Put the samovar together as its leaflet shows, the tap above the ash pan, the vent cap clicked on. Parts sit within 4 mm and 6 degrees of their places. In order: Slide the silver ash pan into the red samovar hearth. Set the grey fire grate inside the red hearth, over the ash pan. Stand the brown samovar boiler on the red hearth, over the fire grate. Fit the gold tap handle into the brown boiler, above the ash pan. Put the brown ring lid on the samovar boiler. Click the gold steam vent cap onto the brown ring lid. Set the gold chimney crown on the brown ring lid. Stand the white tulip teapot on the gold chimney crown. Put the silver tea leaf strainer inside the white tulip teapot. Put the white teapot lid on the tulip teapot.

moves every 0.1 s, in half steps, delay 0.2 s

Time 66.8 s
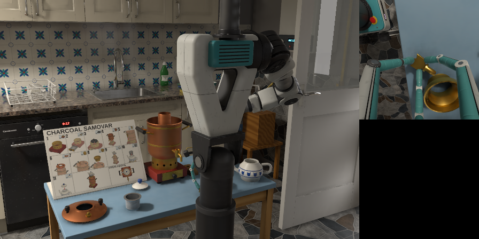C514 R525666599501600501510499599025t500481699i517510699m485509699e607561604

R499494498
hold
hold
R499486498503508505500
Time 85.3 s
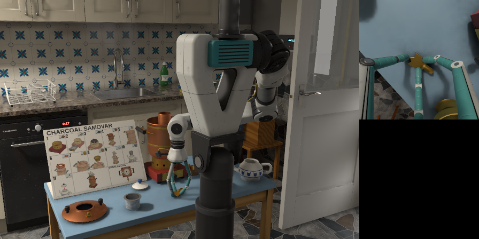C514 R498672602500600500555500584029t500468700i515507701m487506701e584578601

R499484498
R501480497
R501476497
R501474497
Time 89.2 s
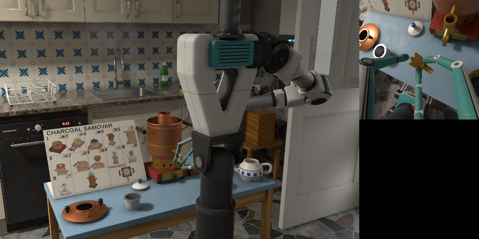C514 R502639601441579517580553530029t500468700i515507701m487506701e630557588

R500474504503526524500
R499476505503526524500e528506462
R498476504504526526500e528522446
R496476505502526527500e529542424
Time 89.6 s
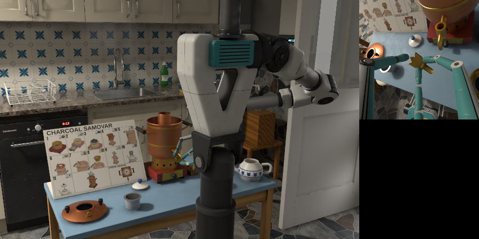C514 R502634603434570527575564518030t500468700i515507701m487506701e635556584

R495474503504526526500e528570387
R499476505504526526500e521590354
R501476509506528525500e511598332
R503478512507528526500e496594327
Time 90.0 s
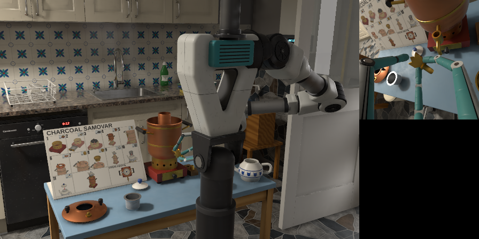C514 R501629605429559538566575508030t500468700i515507701m487507701e639563572

R500478512507528526500e479584330
R500480512507526526500e464576337
R497478511508526525500e452566347
R497480514508524525500e443558359
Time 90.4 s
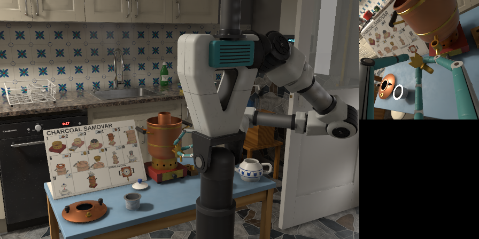C514 R501625607428547551555584501030t500468700i515508701m487507701e638580545

R495480515509524527500e437550372
R495484519509524527500e432544387
R494488520511526526500
R493490523511524526500
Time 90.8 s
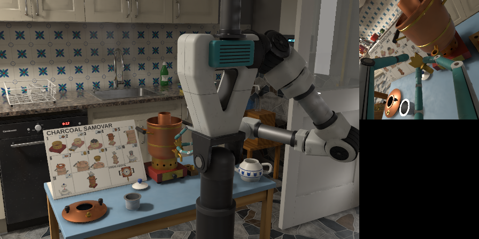C514 R501621611430534562541591497030t500468700i515508701m487507701e629591520

R491494524512524528500
R492498526512522528500
R490502527514522527500
R490506527514522527500
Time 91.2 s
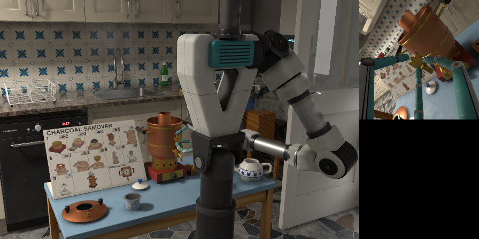C514 R500618615435519574526597498030t500468700i515508701m487507701e616598505

R490510527514522527500e430526481
R490514527514520524500e440524497
R492516521513518522500e451522508
R493518516514516520500e463518516
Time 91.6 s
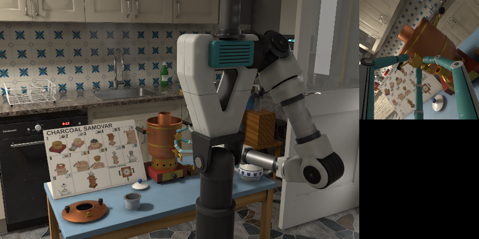C514 R499618621443503582510599503030t500468700i515508701m487507701e603602497

R495516508512514516500e473514517
R497514502509510511500e483510515
R498508501e492506510
Re496504505
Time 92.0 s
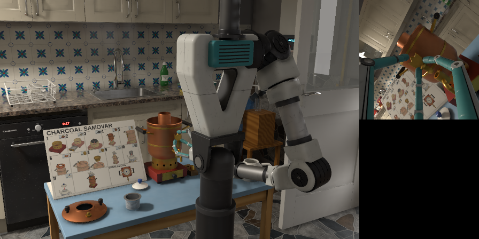C514 R499620624452490587499599511030t500468700i515508701m487507701e595606499

hold
R499498498500502500500
hold
hold
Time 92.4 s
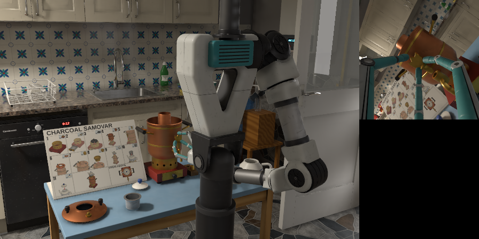C514 R499621625455487588496599513030t500468700i515508701m487507701e594607500

R497500499500498500500
R497504499503490501500e541498545
R497508502505484501500
R499512503507484500500e563496577
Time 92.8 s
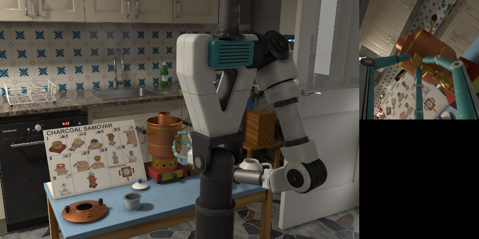C514 R499621625455487588496599513030t500468700i515508701m487507701e593607499

R499512503e541496557
R497514499e523498538
R497512499e512500523
R496512498e508500521
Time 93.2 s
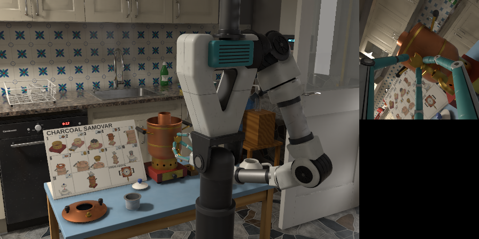C514 R499623625448484584495599515030t500468700i515508701m487507701e602606510

R499512498e509500518
R499512498e510498520
R499512498e510500520
R499510498e508500521
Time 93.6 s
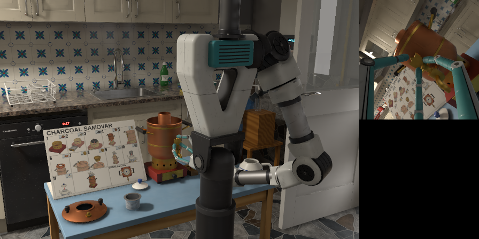C514 R498625625448484584495599516030t500468700i515508701m487507701e603606514

R499514498e507500519
R499512498e508498521
R499512498e507498519
R499508498
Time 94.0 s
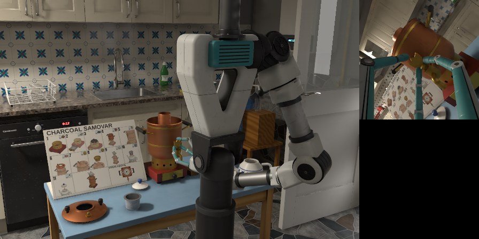C514 R498628625448484584495599516030t500468700i515508701m487507701e604606516

hold
hold
Ri496499499m504500499
Ri499500500m501500500
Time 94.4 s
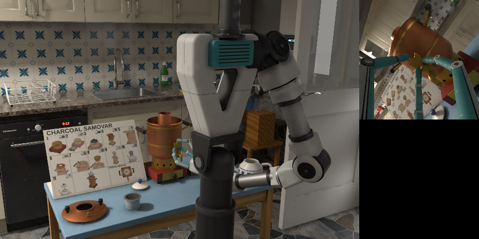C514 R498630625448484584495599516030t500468700i515507701m486506702e605606519

Ri500501500m500501500
Rt500498500i501501500m499501500
Rt500497500i502502500m498502500
Rt500496500i503502500m498502500
Rt500494500i506504499m494504499
Rt500490500i513508499m488508499
Rt500491500i514509499m484510499
Rt500495500i510507499m489508499
Rt500501500
